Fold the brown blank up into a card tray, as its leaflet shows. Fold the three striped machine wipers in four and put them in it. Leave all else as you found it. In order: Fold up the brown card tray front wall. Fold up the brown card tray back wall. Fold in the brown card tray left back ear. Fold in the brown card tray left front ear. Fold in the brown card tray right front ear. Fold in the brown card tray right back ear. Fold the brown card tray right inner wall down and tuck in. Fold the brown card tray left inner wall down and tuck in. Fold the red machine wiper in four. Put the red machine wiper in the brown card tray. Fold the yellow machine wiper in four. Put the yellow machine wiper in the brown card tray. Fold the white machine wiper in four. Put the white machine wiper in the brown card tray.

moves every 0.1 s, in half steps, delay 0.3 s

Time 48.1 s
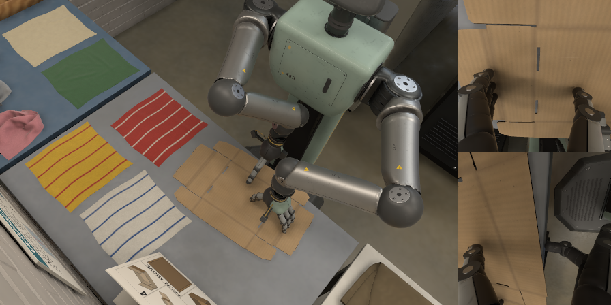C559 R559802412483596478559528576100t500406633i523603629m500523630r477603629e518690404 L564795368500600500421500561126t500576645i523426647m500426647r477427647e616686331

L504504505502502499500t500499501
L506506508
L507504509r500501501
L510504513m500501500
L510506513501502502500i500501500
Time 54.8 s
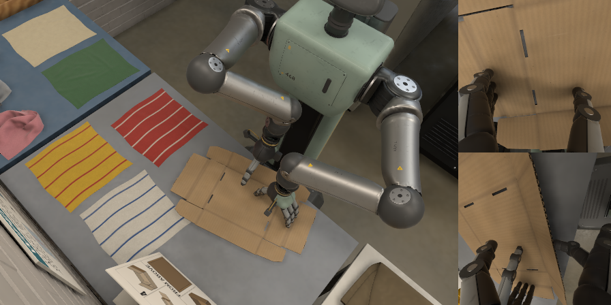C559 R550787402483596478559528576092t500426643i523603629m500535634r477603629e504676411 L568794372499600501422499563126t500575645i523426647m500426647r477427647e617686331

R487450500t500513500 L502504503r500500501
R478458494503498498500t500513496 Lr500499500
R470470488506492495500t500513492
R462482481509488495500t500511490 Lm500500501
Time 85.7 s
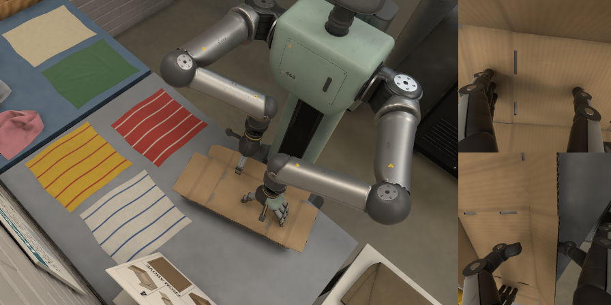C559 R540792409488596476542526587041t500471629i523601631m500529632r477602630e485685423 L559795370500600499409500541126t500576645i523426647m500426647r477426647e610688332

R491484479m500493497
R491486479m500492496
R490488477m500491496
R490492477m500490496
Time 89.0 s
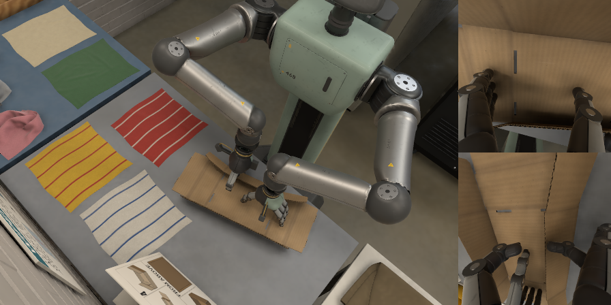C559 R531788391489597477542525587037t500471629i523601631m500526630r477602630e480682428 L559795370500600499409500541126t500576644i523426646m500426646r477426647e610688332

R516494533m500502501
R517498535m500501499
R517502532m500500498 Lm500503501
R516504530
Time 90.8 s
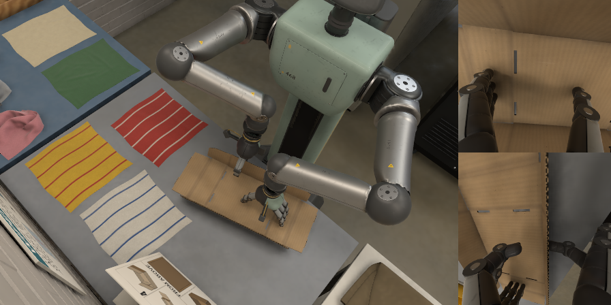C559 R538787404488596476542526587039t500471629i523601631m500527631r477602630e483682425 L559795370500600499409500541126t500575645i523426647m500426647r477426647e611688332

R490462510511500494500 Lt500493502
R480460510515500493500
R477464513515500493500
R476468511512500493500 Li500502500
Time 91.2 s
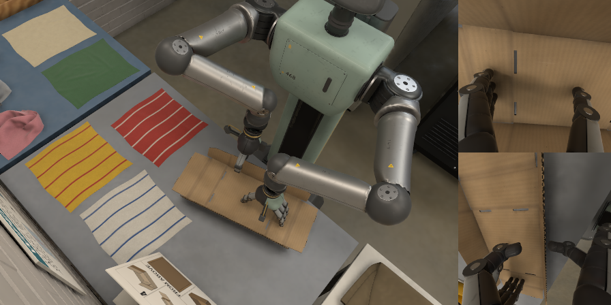C559 R538782406490597479542523588039t500471629i523601631m500527631r477602630e483678426 L559795370500600499409500541126t500575645i523426647m500426647r477426647e610688332

R479474509511500494500
R487486505
hold
Lt500492503
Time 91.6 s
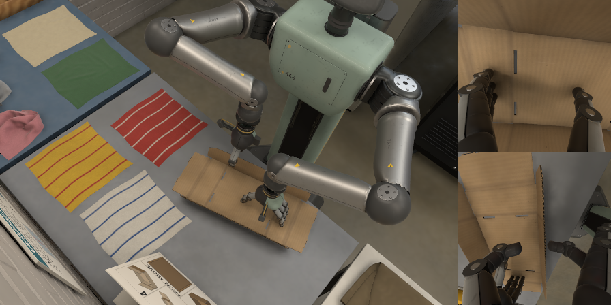C559 R533775409495599489543513589039t500471629i523601631m500527631r477602630e476672437 L559795370500600499409500541126t500576644i523426646m500426647r477426647e610688332

hold
Lt500492504i500502501
Rt500495506i500499501m500505506r500497502
Rt500482515i500490508m500520514r500489508
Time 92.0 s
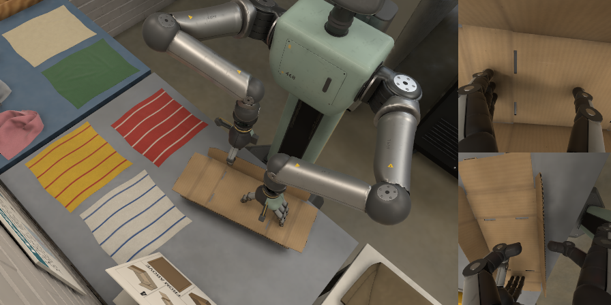C559 R532774409496599490543511590039t500471629i523601631m500527631r477602630e474671439 L559795370500600500409500541126t500576644i523426646m500426647r477426647e610688332

Rt500466517i500484511m500536516r500480513 Lm500503501
Rt500460511i500479513m500539510r500483511
Rt500471504r500490505 Lt500493503i500502502
Rt500482498i500488505m500512499
Rm500504499
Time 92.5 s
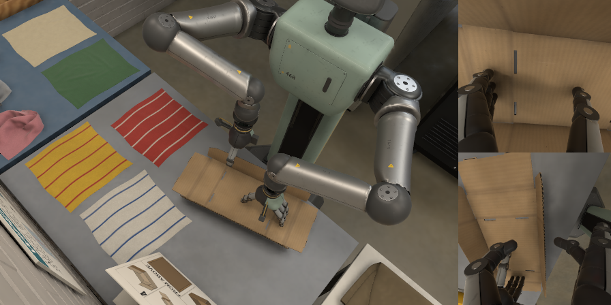C559 R532774409495599490543511590073t500456642i523593637m500546644r477589640e474671439 L559795370500600500409500541126t500575645i523426646m500426647r477426647e611688332

Li500502501
Rt500500499i500497500m500499499r500498498
R500500503502500499500t500505500i500495500m500495500r500495498 Lt500493502
R497500505i500495500
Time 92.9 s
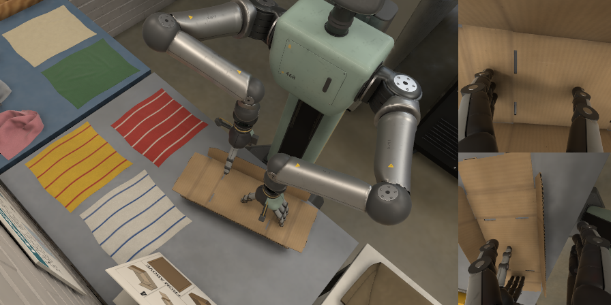C559 R532774409496599490543511590126t500427646i523575646m500573647r477574648e474671439 L559795370500600499409500541126t500575645i523426647m500426647r477426647e611688332

R493500511502500499500t500504500i500495500m500495500 Li500502500
R491500515t500503500i500495500m500495500r500498499
R490502516502500499500t500503500i500495500m500496500r500496500
R490502516504500499500t500503500i500495500m500496500r500495500 Lt500493503
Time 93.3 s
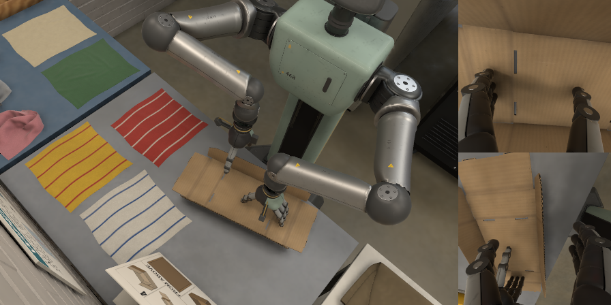C559 R532774410496600491543510590122t500429645i523570647m500569647r477568647e473671440 L559795370500600499409500541126t500575645i523426647m500426646r477426647e610688332

R488502517504500499500t500503500i500495500m500496500r500495500
R486502521t500503500i500495500m500496500r500495500
R484502522503500498500t500503500i500495500m500496500r500496500
R484502522t500503500i500495500m500496500r500496500
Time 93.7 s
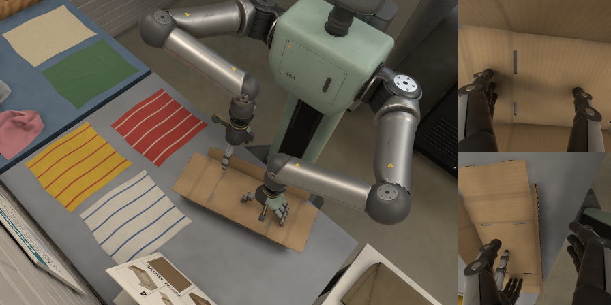C559 R529774413497600493543508590113t500433645i523563647m500564647r477565647e471672444 L559795370500600499409500541126t500576645i523426646m500426646r477426647e610688332

R484502522504500499500t500503500i500495500m500496500r500495500
R486502524504500499500t500504500i500495500m500496500r500495500
R486502521504500499500t500504499i500495500m500496500r500495500
R486502521504500499500t500504499i500495500m500496500r500495500e490500523
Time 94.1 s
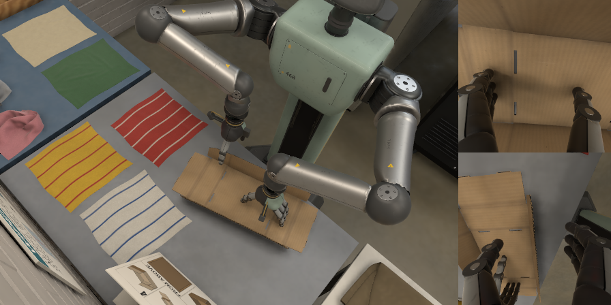C559 R526775418498600495543506590105t500436646i523558647m500559647r477559647e467673449 L559795370500600499409500541126t500576645i523426646m500426646r477426647e611688332

R486502518t500504499i500495500m500495500r500495500e490498523
R488502517502500499500t500504500i500495500m500495500r500495500e491500525
R490502516503500498500t500504500i500495500m500495500r500495500 Li500502501
R491502512t500505500i500495500m500495500r500495500
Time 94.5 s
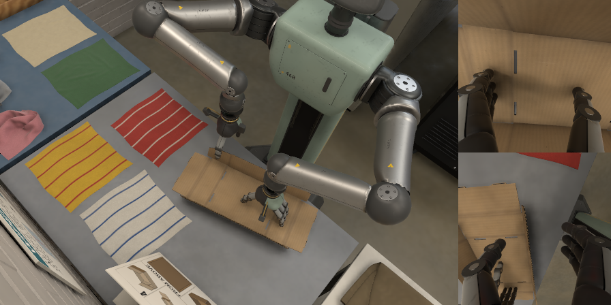C559 R523775423499600498543502590096t500441645i523552647m500554647r477554647e465673455 L559795370500600500409500541126t500576645i523426646m500426646r477426647e611688332

R495500509t500505500i500495500m500495500r500495500
R496500508503500500500t500505500i500495500m500495500r500495500 Lm500503502r500512504
Rt500505500i500495500m500495500r500495500
Rt500505500i500495500m500495500r500495500
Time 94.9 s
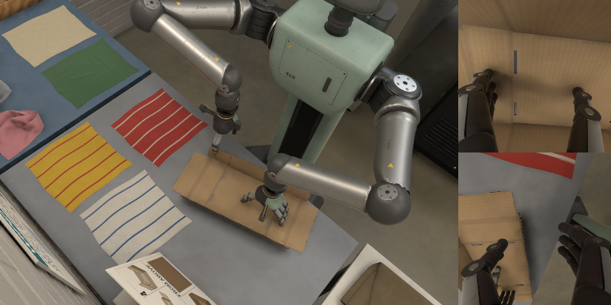C559 R520776426500600499543500590086t500445645i523546647m500549647r477548647e463674460 L559795370500600500409500541126t500576645i523426646m500426646r477426647e611688332

Rt500505500i500495500m500495500r500495500
Rt500505500i500495500m500495500r500495500
Rt500505500i500495500m500495500r500495500
Rt500504500i500495500m500495500r500495500 Lm500504501
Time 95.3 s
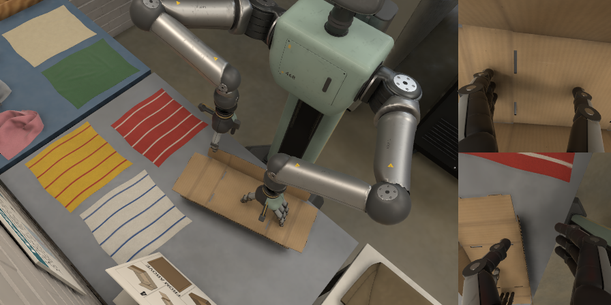C559 R519776427500600500543499590076t500450645i523541647m500543647r477542647e463674461 L559795370500600499409500541126t500576645i523426647m500426647r477426647e611688332

Rt500505500i500495500m500495500r500495500
R500506500t500505500i500495500m500495500r500495500 Lr500511504
R499516498t500505500i500495500m500495500r500495500 Lt500493503
R500524497t500505500i500495500m500495500r500495500 Lm500503501
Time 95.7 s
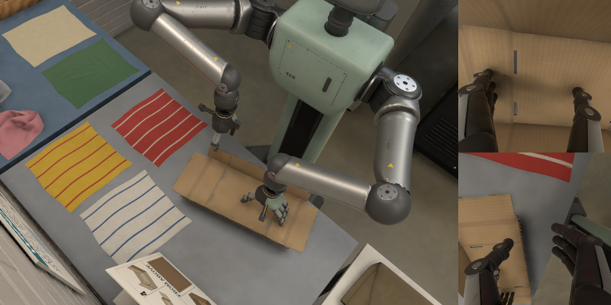C559 R519776427500600501543499590065t500455645i523535647m500538647r477537647e463674460 L559795370500600499409500541126t500576645i523426647m500426647r477426647e611688332

R499528496t500505500i500495500m500495500r500495500
R499532496t500505500i500495500m500495500r500495500
R499532496498500501500t500505500i500495500m500495500r500495500
R500528497t500505500i500495500m500495500r500495500
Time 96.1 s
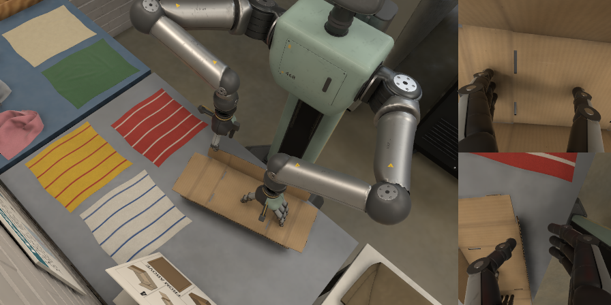C559 R519779427500600501543499590055t500460645i523530647m500532647r477531647e462676460 L559795370500600499409500541126t500576645i523426647m500426647r477426647e611688332

R502522499t500505500i500495500m500495500r500495500 Lm500504501
R502512499t500505500i500495500m500495500r500495500 Lt500494503
Rt500505500i500495500m500495500r500495500
R500500500t500505500i500495500m500495500r500495500
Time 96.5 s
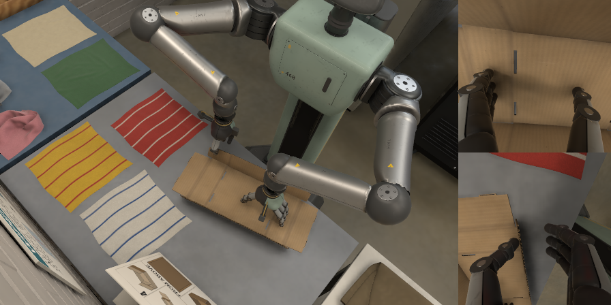C559 R519786426500600500543500590044t500465645i523524647m500526647r477526647e462681457 L559795370500600500409500541126t500575645i523426646m500426647r477426647e611688332

Rt500505500i500495500m500495500r500495500
Rt500505500i500495500m500495500r500495500 Li500502501
Rt500505500i500495500m500495500r500495500
Rt500499500i500495500m500495500r500495500 Lt500494502
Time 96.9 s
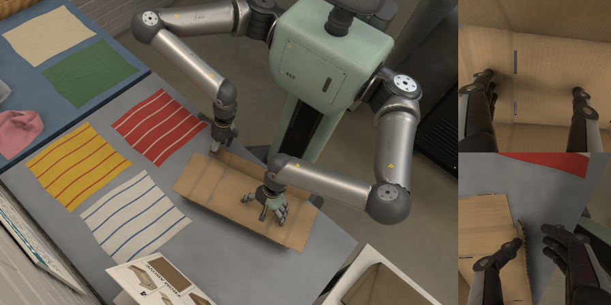C559 R519787426500600500543500590035t500469645i523519647m500522647r477521647e462683457 L559795370500600500409500541126t500576645i523426647m500426646r477426647e611688332

Rt500499500i500495500m500495500r500495500
Rt500498500i500495500m500495500r500495500 Lm500503502
Ri500495500m500494500r500495500
Ri500495500m500494500r500495500 Lr500511503
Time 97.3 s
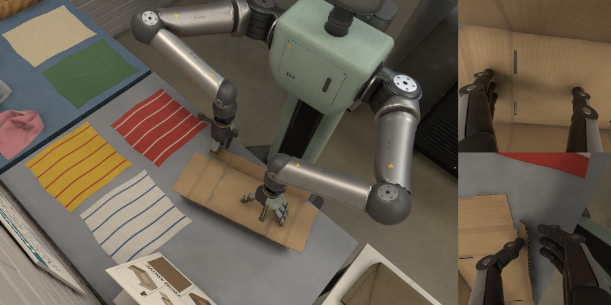C559 R519787426500600500543500590024t500474645i523513647m500515647r477515647e462683457 L559795370500600500409500541126t500575645i523426647m500426646r477426647e611688332

Ri500495500m500494500r500495500
Rt500502500i500499500m500499500r500499500
Rt500506499i500498499m500498499r500498499 Lt500494502
Rt500510498i500497498m500497498r500497498 Lr500511504
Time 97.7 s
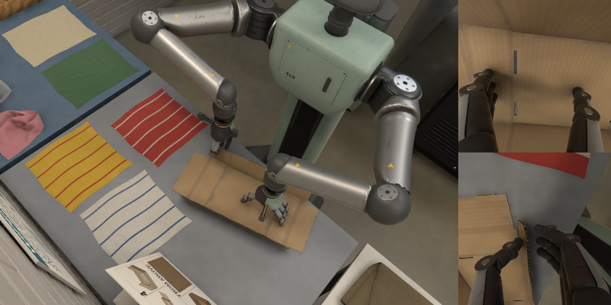C559 R519787426500600500543500590021t500472645i523508647m500510647r477510647e462683457 L559795370500600500409500541126t500575645i523426647m500426647r477426647e611688332

Rt500510497i500496498m500496498r500496498
Rt500508498i500496499r500496499
Rt500507498m500497499
hold
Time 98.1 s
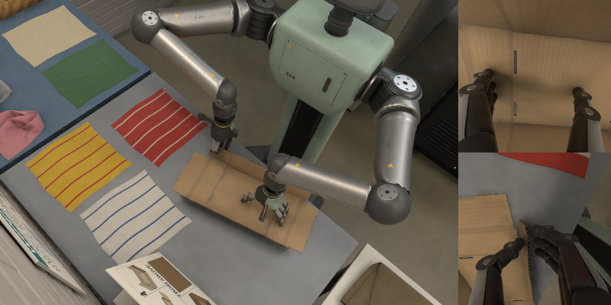C559 R519787426500600500543500590013t500475645i523504646m500506646r477506646e462683457 L559795370500600499409500541126t500576645i523426647m500426647r477426646e611688332

Ri500498500m500498500r500498500 Lm500504501
Rt500505499i500497499
Rm500499500 Lt500494503
Rm500499500
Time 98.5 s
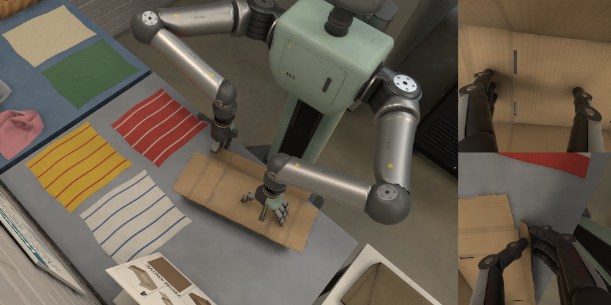C559 R519787426500600500543500590005t500480644i523501645m500502645r477502645e462683457 L559795370500600499409500541126t500576645i523426647m500426647r477426646e610688332

R498498494t500502500i500499500
R495496487t500499500i500501500m500501500r500501500 Lr500511504
R495492484
R496490488t500498500i500501500m500502500r500502500
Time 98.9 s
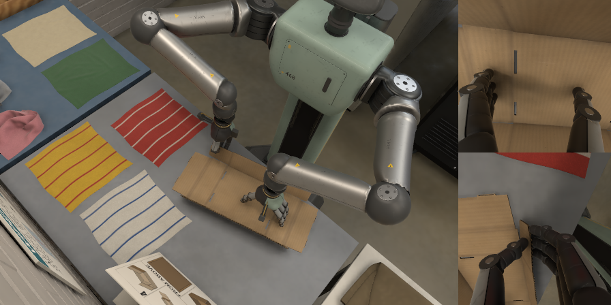C559 R519787426500600500543500590003t500480644i523501646m500501645r477501645e462683457 L559795370500600499409500541126t500576645i523426647m500426646r477426646e611688332

R498484494t500498500i500502500r500502500
R499478498t500497500i500503500m500503500r500503500
R500474500t500493500i500508500m500508500r500509500e501476507
R502472499t500490501i500514501m500515501r500517500
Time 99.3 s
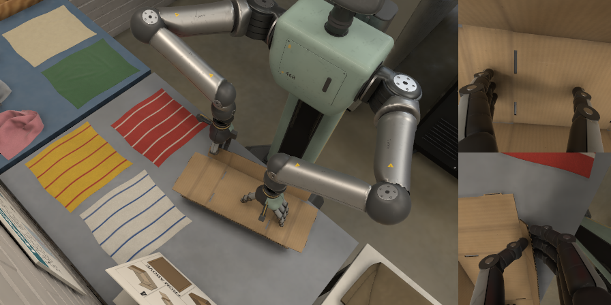C559 R518786424500600500543500590005t500480644i523502646m500502645r477502645e462682457 L559795370500600499409500541126t500576645i523426647m500426646r477426647e611688332

R502472499i500517501m500517502r500517501
R500476500t500495501i500514501m500513501
R500486500t500498500 Lm500503501
Rt500501500
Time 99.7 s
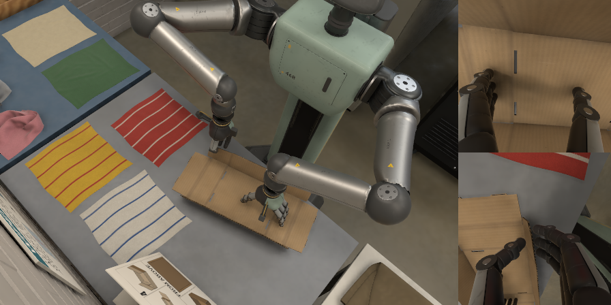C559 R517781423500600500543500590018t500474644i523509646m500509645r477510645e463677458 L559795370500600499409500541126t500576645i523426647m500426646r477426647e611688332

R503498500i500502500m500502500
Rt500503500 Lm500503502
Rt500501500i500498500m500500501
R501500502t500504500i500495500m500496500r500496500
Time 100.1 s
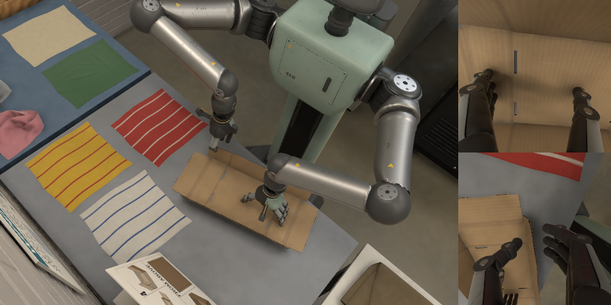C559 R517777423500600500543500590035t500470645i523522647m500522646r477522646e463675460 L559795370500600499409500541126t500576645i523426647m500426646r477426647e611688332

R504500505t500505500 Lt500494502
R506500508i500495500m500495500r500496500 Lm500503501
R507502512t500505500i500494500m500495500r500496500 Li500503501
R507502512t500505500m500495500r500496500 Lr500511504
R507500512t500505500i500494500m500495500r500496500
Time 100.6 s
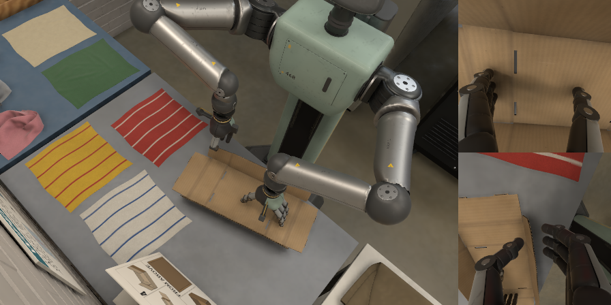C559 R518777424500600500543500590029t500473645i523519647m500520647r477520646e463675460 L559795370500600499409500541126t500576645i523426647m500426647r477426647e611688332

R507500512t500505500i500494500m500495500r500496500
R506500508t500505500i500494500m500495500r500496500
R504500505t500505500i500494500m500495500r500496500
Rt500505500i500494500m500495500r500496500
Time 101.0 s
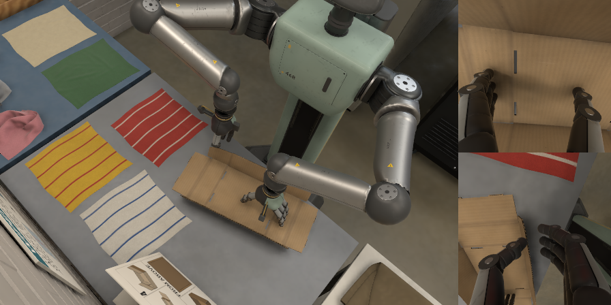C559 R519777427500600500543500590019t500479645i523513647m500515647r477516646e462675460 L559795370500600499409500541126t500576645i523426647m500426647r477426647e610688332

Rt500505500m500495500r500496500
Rt500505500m500495500r500496500 Li500502501
Rt500505500m500496500r500496500 Lt500493503
R503510500499500498500t500505500r500496500
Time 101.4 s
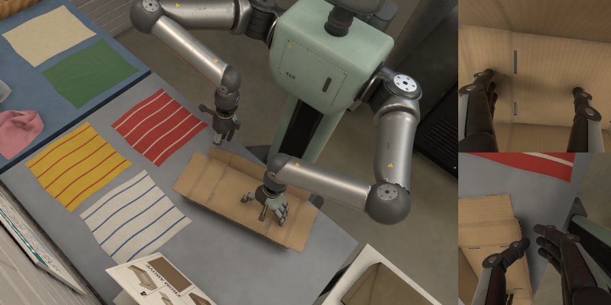C559 R520777428500600500543500590008t500484645i523507647m500509647r477511646e462676460 L559795370500600499409500541126t500576645i523426647m500426647r477426647e610688332

R503524500t500505500r500496500
R500532500t500505500 Lm500503501
R500532500t500505498i500497498m500496498r500498499
R502528499t500515492i500492496m500490495r500493496
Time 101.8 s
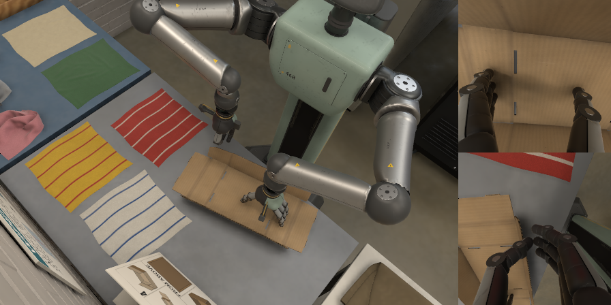C559 R520778428500600500543500590000t500489645i523504647m500505647r477507646e462676460 L559795370500600499409500541126t500576645i523426647m500426647r477426647e610688332

R503526500t500524485i500487493m500485492r500487494e503512488
R501520502t500528482i500487493m500482491r500486493e501510494
R502514499t500525483
R498506497t500521485i500496498m500479490r500496498 Lm500504501
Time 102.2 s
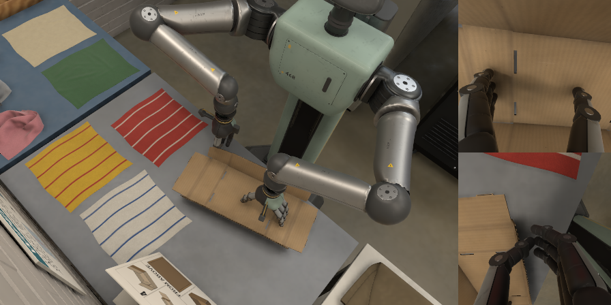C559 R520785428501600500543500590000t500493645i523501645m500506647r477503645e462682459 L559795370500600499409500541126t500576645i523426647m500426647r477426647e611688332

R493500491t500518488i500499500
R487494480t500514490i500501501m500478490r500501501
R481490472t500513491
R479490470t500512492i500502501m500478490r500502501 Li500503500r500511503
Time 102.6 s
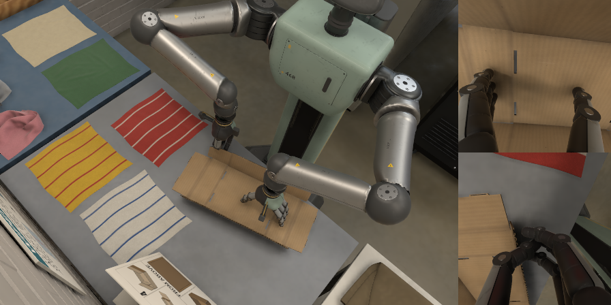C559 R520788428500600500543500590000t500502640i523490639m500511649r477490639e462684458 L559795370500600499409500541126t500576645i523426647m500426647r477426647e611688332

R482490471t500508495i500504502m500481492r500503502
R487490470t500502499i500507504m500485494r500506504 Lm500503501
R490490467t500501500i500507504m500486495r500506504
R495490468t500501500 Li500502501
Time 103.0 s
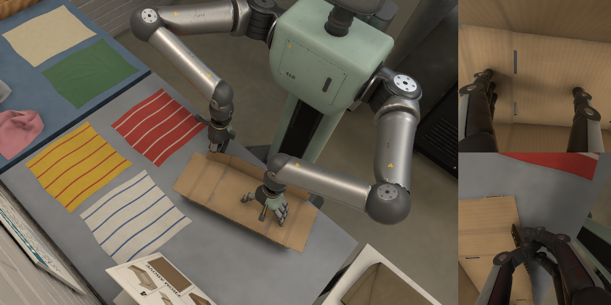C559 R516787423500600500543500590000t500503639i523490640m500511649r477491640e462682459 L559795370500600499409500541126t500576645i523426647m500426646r477426647e611688332

R500490467t500513492i500493498m500477491r500496498
R503488465t500511493i500493498m500479492r500495497 Lr500511504
R504488466t500513492i500492497m500478491r500492496 Li500502502m500503502
R504488466t500515490i500495497m500476489r500493496e511486479
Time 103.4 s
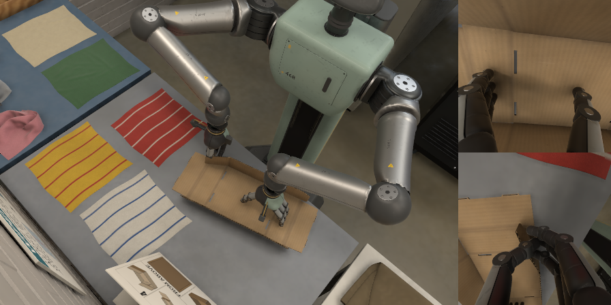C559 R513785417500600500543500590000t500500641i523497644m500511649r477499645e462681457 L559795370500600500409500541126t500576645i523426646m500426646r477426646e611688332

R507490467t500495503i500512504m500492496r500506502
R512492470t500492504i500514506m500493497r500509504
R515492470t500494503i500512505m500492496r500508504
R519494475t500507496i500500499m500486493r500499499
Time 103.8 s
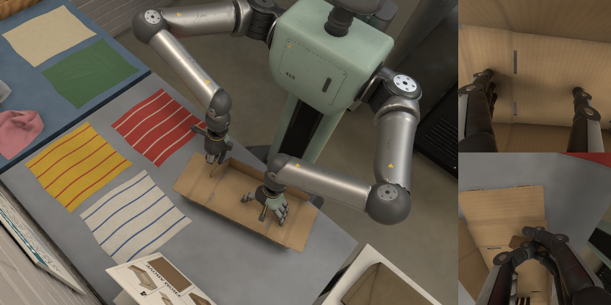C559 R514782409500600500543500590000t500502640i523489641m500510650r477494643e465679453 L559795370500600500409500541126t500576645i523426647m500426646r477426646e611688332

R520496477t500512494i500494497m500485493r500494497
R522498480t500515491i500492496m500483492r500492496 Lr500511505
R524500482t500515491i500494497m500481491r500493497
R523500484t500508496i500500499m500484493r500499500 Lm500504501
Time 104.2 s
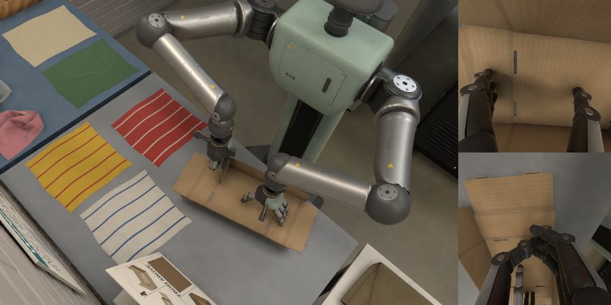C559 R517781403500600500543500590000t500498642i523501646m500509649r477501645e468678447 L559795370500600499409500541126t500576645i523426647m500426647r477426646e611688332

R523502487t500505497i500502501m500485493r500502501 Lr500511504
R523502490t500504498i500503502m500485494r500504502 Li500503500
R522504493t500505497i500502501m500485493r500502501 Lr500511503
R523504494t500507496i500501500m500484493 Li500502500
